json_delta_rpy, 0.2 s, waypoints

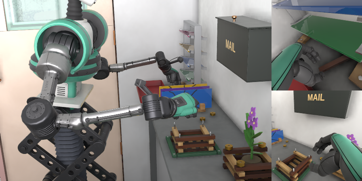R 454 -297 213, 7 70 -71, 84 34 43, 32, tips 15 23 125, 24 71 126, 6 70 125, -10 40 66, -22 39 59. L 461 549 45, 19 -7 -98, -33 -94 0, 31, tips 15 -24 124, 24 -70 125, 6 -70 125, -10 -40 66, -22 -39 59. Base. Camera 402 -1432 641, -8 95 -29, 100 8 -4

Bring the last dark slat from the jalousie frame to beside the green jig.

{"right": {"position": {"x": 0.2, "y": -0.1, "z": 0.1}, "thumb": {"thumb_x": 0.1, "thumb_y": 0.1, "thumb_z": 0.0}, "index": {"index_x": 0.0, "index_y": 0.2, "index_z": 0.0}, "middle": {"middle_x": 0.0, "middle_y": -0.4, "middle_z": 0.0}, "ring": {"ring_x": 0.0, "ring_y": -0.2, "ring_z": -0.7}, "little": {"little_x": 0.2, "little_y": 0.0, "little_z": 0.0}}, "left": {"position": {"x": 6.5, "y": -0.8, "z": -14.3}, "rotation": {"roll": 0.1, "pitch": -0.5, "yaw": -0.5}, "grip": 0.27, "thumb": {"thumb_x": 0.0, "thumb_y": -1.0, "thumb_z": 0.0}, "index": {"index_x": 0.0, "index_y": 1.0, "index_z": 0.0}, "middle": {"middle_x": 0.0, "middle_y": 1.0, "middle_z": 0.0}, "ring": {"ring_x": -1.0, "ring_y": 0.0, "ring_z": 0.0}, "little": {"little_x": 0.2, "little_y": 0.0, "little_z": 0.0}}, "base": {"forward": -0.1, "left": -0.1, "turn_left": 0.0}}
